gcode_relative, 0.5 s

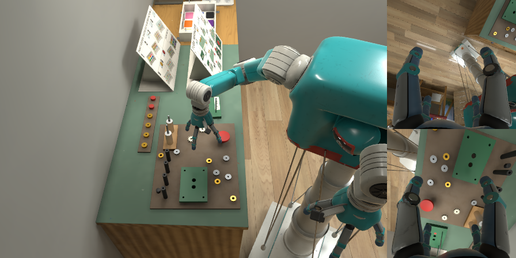R 122 -506 201, 5 6 -100, -2 -100 -6, 126, tips 0 -73 123, 72 0 123, 0 72 123, -72 0 123. L 418 -6 507, 0 0 -100, 0 -100 0, 126, tips 0 73 123, 73 0 123, 0 -73 123, -73 0 123. Base. Camera 782 -120 1165, -53 -35 -77, -48 87 -6

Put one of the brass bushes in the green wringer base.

T1 G91 G1 X-42.2 Y-18.2 Z-1.2 A-3.1 B2.9 C-12.0 S126.1
